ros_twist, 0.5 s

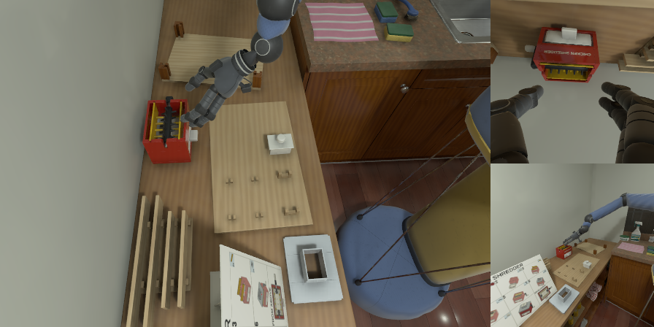R 874 -318 215, 76 -1 -65, 3 100 2, 103, tips 0 -64 177, 15 62 178, -15 62 178. Base. Camera 802 262 843, -8 -50 -86, -99 12 2

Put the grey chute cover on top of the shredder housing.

twist: {linear: {x: -0.036, y: 0.167, z: -0.026}, angular: {x: -0.93, y: -0.03, z: 0.86}}
gripper: {position: 0.104}
thumb: {thumb_x: 0.000, thumb_y: 0.000, thumb_z: 0.000}
index: {index_x: 0.000, index_y: 0.000, index_z: 0.000}
middle: {middle_x: 0.000, middle_y: 0.000, middle_z: 0.000}
cmd_vel: {linear: {x: 0.000, y: 0.000}, angular: {z: 0.000}}
